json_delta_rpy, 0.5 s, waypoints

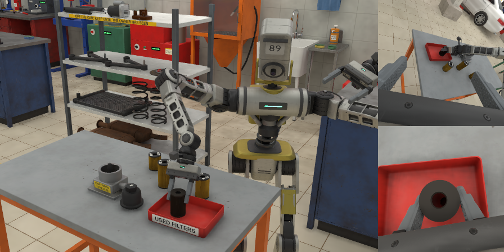R 558 -360 66, 58 -16 -80, -26 -96 0, 52. L 407 172 428, 43 -81 -41, -75 -57 34, 110. Base. Camera 1784 -239 815, -93 -6 -36, -7 100 1

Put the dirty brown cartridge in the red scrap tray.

{"right": {"position": {"x": -0.4, "y": -0.3, "z": 0.0}, "rotation": {"roll": 0.0, "pitch": 0.1, "yaw": -0.1}, "grip": 0.86}, "left": {"position": {"x": -0.2, "y": 0.0, "z": 0.2}}}
